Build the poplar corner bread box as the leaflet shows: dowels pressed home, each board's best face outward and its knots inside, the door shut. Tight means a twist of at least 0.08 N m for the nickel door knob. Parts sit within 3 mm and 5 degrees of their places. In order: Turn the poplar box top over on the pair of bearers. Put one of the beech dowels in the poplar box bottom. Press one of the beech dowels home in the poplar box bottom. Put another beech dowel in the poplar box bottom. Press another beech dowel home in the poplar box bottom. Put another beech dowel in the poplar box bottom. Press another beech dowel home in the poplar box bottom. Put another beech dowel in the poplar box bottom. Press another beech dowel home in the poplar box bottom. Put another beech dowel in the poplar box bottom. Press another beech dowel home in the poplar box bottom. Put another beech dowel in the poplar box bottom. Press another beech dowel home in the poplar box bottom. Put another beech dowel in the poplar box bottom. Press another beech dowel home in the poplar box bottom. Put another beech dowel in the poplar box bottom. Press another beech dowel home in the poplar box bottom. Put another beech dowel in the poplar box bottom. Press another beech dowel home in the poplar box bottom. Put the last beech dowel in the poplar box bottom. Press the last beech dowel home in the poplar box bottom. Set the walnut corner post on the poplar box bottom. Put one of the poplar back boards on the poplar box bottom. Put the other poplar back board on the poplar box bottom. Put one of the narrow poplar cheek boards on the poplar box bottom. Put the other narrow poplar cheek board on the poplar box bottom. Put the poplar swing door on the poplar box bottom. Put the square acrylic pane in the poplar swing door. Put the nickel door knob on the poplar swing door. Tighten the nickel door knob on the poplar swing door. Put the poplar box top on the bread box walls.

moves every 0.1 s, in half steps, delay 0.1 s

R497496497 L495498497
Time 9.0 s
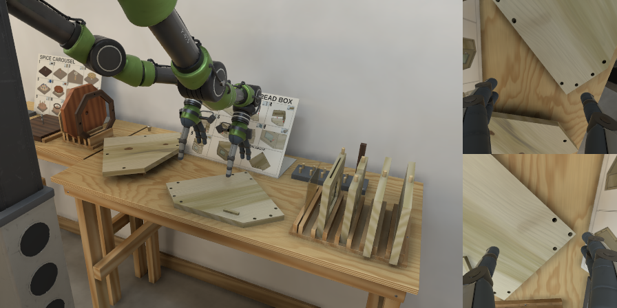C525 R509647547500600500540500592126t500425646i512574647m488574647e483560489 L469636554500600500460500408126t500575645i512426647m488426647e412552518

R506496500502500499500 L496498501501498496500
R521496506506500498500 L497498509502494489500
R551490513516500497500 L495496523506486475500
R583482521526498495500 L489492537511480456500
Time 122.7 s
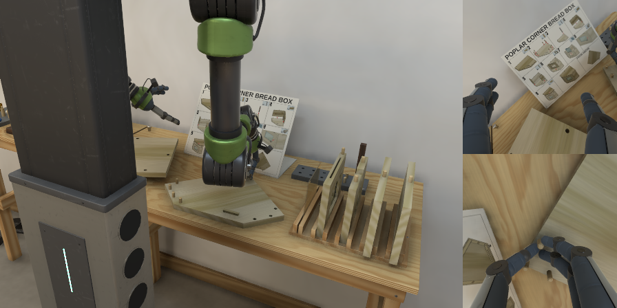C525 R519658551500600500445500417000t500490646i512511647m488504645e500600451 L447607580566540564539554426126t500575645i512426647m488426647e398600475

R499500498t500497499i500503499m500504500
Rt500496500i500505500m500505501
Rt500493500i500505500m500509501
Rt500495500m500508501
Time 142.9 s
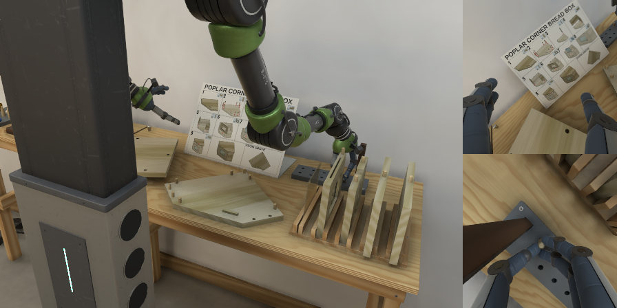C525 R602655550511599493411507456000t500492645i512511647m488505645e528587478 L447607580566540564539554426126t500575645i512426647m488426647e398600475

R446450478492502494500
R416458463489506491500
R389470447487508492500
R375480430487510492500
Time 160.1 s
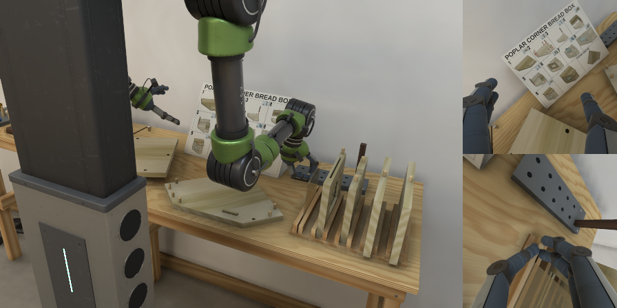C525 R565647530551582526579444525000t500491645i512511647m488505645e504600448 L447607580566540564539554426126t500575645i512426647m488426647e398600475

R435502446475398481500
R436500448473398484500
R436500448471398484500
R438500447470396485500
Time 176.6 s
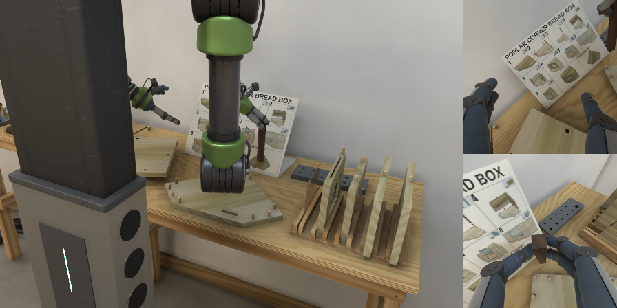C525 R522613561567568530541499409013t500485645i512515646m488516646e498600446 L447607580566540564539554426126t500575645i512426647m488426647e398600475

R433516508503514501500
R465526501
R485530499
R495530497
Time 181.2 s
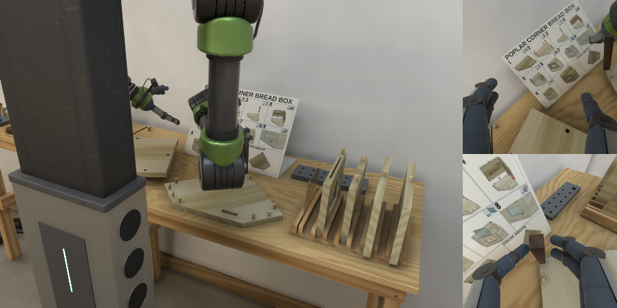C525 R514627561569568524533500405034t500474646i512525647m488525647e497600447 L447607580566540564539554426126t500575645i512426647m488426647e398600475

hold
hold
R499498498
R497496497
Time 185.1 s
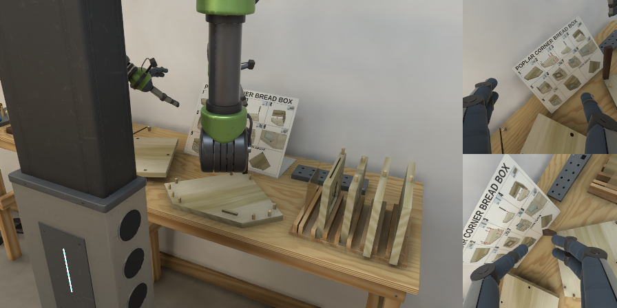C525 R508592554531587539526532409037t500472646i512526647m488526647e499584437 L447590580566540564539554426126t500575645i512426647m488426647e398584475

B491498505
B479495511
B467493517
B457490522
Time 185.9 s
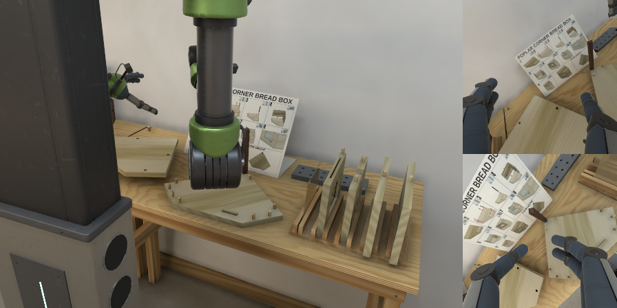C525 R492592534528586542534532412037t500472646i512526647m488526647e494584417 L429590554560539570546554430126t500575645i512426647m488426647e391583445

B437484533
B440484533
B444486530
B449488527
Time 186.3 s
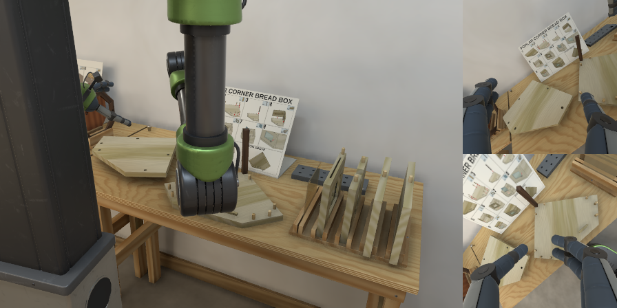C525 R479592512523586544543532415037t500472646i512526647m488526647e492584395 L414590526553539575553554435126t500575645i512426647m488426647e386584414

B457490522
B468492517
B479495511
B490498506
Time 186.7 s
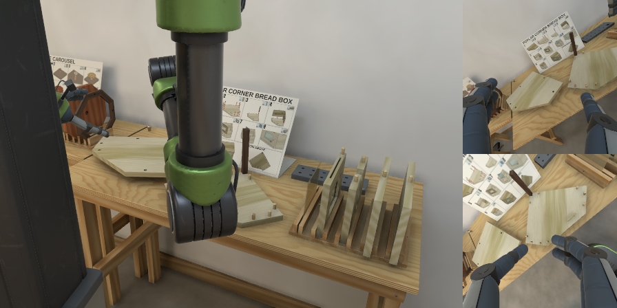C525 R471591494520586546548532419037t500472646i512526647m488526647e492584380 L405590503548539579557554439126t500575645i512426647m488426647e385584391

hold
hold
hold
hold
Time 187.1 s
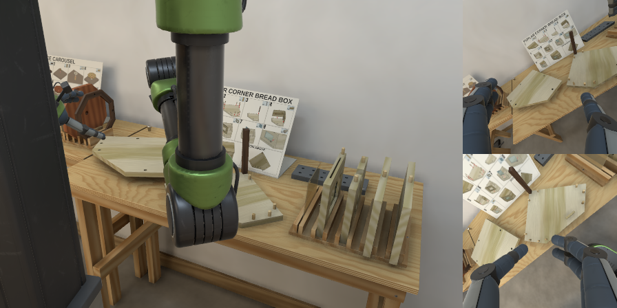C525 R470592493520587546549532419037t500472646i512526647m488526647e492584378 L404590502547540579558554439126t500575645i512426647m488426647e384584388

hold
R516498490499498498500t500501500i500499500m500499500 L504494505494496496500
R536502494495496497500 L510496528484490489500
R573508497491494497500 L518494566467480477500
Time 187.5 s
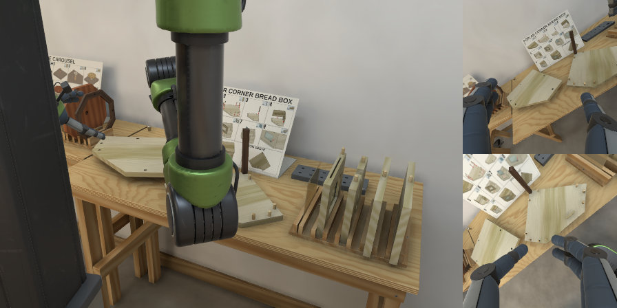C525 R470592493520586546550532419036t500472646i512526647m488526647e492584378 L404590502547540579558553439126t500575645i512426647m488426647e384584388

R605512498488492496500 L524494597453472467500
R631514494485488492500 L530490621440464459500
R647516491485486492500 L533486635432460453500
R654514488485484492500 L536482638426458451500
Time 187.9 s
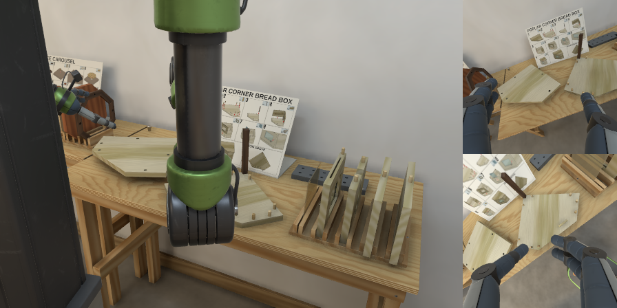C525 R484594492520589542553526419035t500473646i512526647m488526647e491584377 L407590515543550575573530438126t500575645i512426647m488426647e382584403

R658514487485484492500 L536482638424456450500
R657514485485482492500 L536482638424456450500
R657516485485482492500 L534482638425456452500
R657516485487482494500 L533482637425456452500
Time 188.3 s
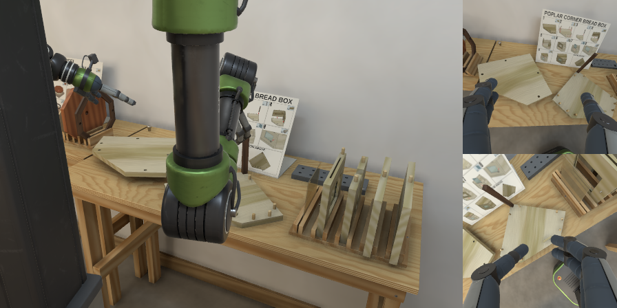C525 R508596491520591536561517423035t500473646i512526647m488526647e491584380 L412588537543567561588486454126t500575645i512426647m488426647e380579429

R660516486487482494500 L532482633425456453500
R659516484488480496500 L528484621431458458500
R659516484488480496500 L525486606439462463500
R659516482490478495500 L518488578454470471500
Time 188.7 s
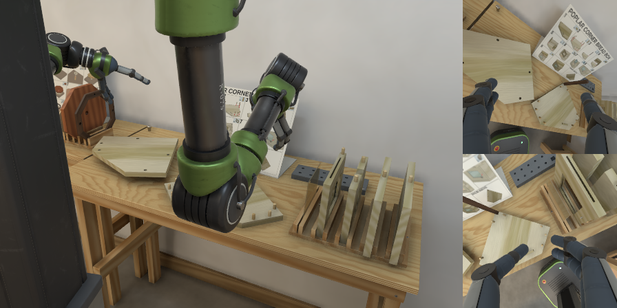C525 R533599489519593531569510429035t500473646i512526647m488526647e496584389 L418586558549577542587451488126t500575645i512426647m488426647e380568452

R658516481490478495500 L513492552468478481500
R658516481490478495500 L505496528482488489500
R658516481491480497500 L502496512
R657518483491480497500
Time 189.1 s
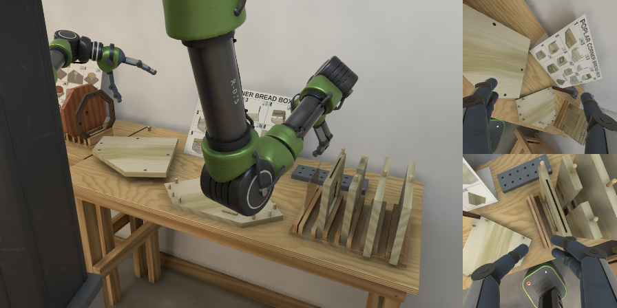C525 R558603486517594528578504437035t500473646i512526647m488526647e508581399 L421585569554578531580441511126t500575645i512426647m488426647e380560462

R657520483491478497500
R655526484491478497500
R651530485491478499500
R637534488493480498500
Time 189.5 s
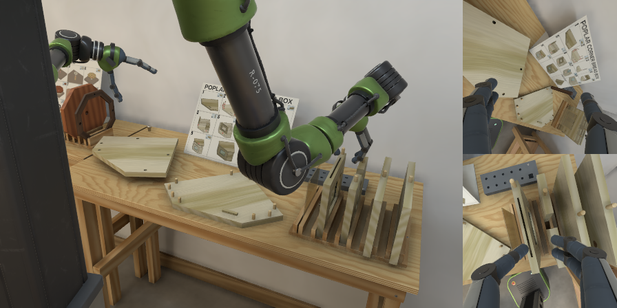C525 R582606484515596525585500447035t500473646i512526647m488526647e524574407 L421585569554578531579440513126t500575645i512426647m488426647e380559463

R620534491496482499500
R589530493496486499500
R560522497497490499500
R532512495
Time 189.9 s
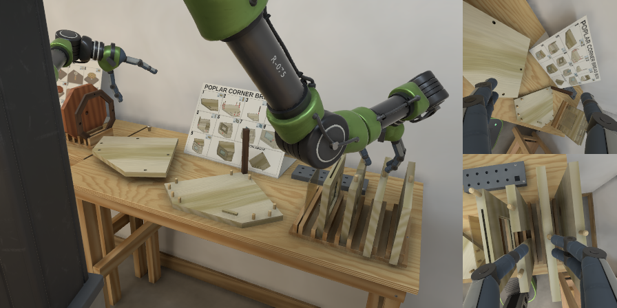C525 R603612482513596523590499456035t500473646i512526647m488526647e540564413 L421585569554578531579440513126t500575645i512426647m488426647e380559463

hold
hold
hold
hold
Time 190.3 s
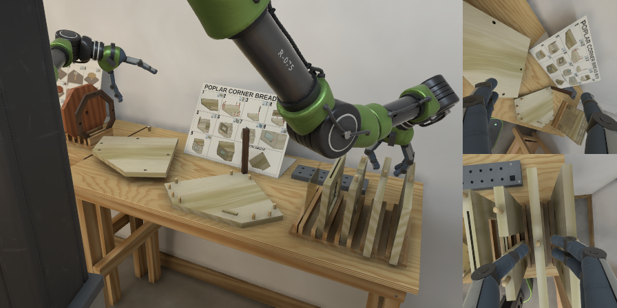C525 R607614482513597523591498458035t500473646i512526647m488526647e543561414 L421585569554578531579440513126t500575645i512426647m488426647e380559463

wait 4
R494496500 L496498499
hold
hold
hold
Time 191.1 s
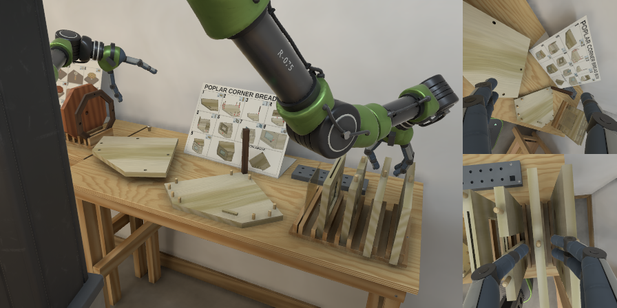C525 R607614482513597523591498458035t500473646i512526647m488526647e543561414 L421585569554578531579440513126t500575645i512426647m488426647e380559463

hold
R497502499
R496510501
R497524503
R497536503501500502500
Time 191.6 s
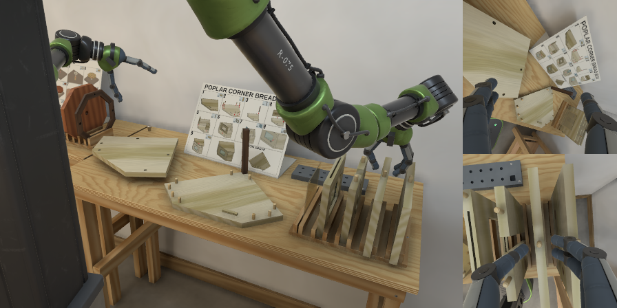C525 R607614482513597523591498458035t500473646i512526647m488526647e543561414 L421585569554578531579440513126t500575645i512426647m488426647e380559463

R497550503
R496556501
R497552499
R497542499
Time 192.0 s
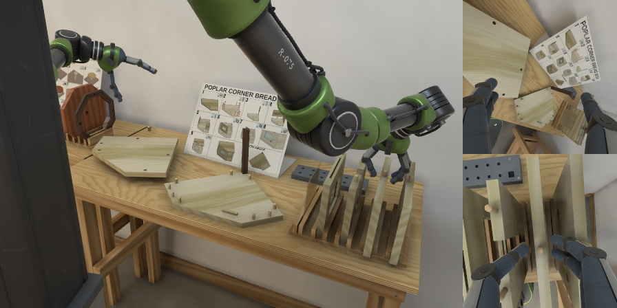C525 R606621483512597523591499458035t500473646i512526647m488526647e544560415 L421585569554578531579440513126t500575645i512426647m488426647e380559463

R497526497
hold
hold
Rt500504500i500496500m500496500
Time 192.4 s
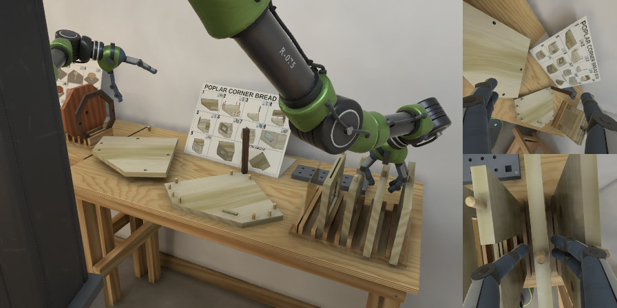C525 R606627483512597523591499458035t500473646i512526647m488526647e544559415 L421585569554578531579440513126t500575645i512426647m488426647e380559463

Rt500505500i500495500m500495500
Rt500505500i500495500m500495500
Rt500505500i500495500m500495500
Rt500505500i500495500m500495500
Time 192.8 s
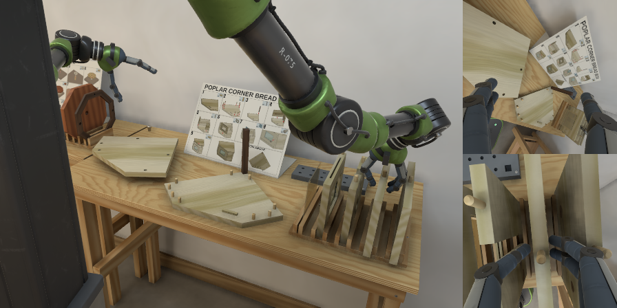C525 R606627483512597523591499458026t500478646i512521647m488522647e544559415 L421585569554578531579440513126t500575645i512426647m488426647e380559463

Rt500505500i500495500m500495500
Rt500505500i500495500m500495500
Rt500505500i500495500m500495500
R497498499t500503499i500498499m500498499
